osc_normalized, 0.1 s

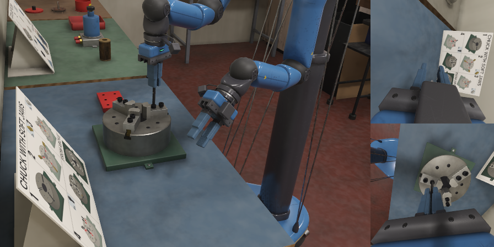R 535 184 214, 0 0 -100, 82 58 0, 7. L 480 449 166, 66 39 -64, 70 -1 72, 30. Base. Camera 791 1251 685, -28 -83 -49, -96 29 6

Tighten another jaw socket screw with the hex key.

[0.001, 0.000, 0.009, 0.001, 0.001, -0.030, 1.00, 0.000, 0.000, 0.000, 0.000, 0.000, 0.000, 0.37, 0.000, 0.000, 0.000]
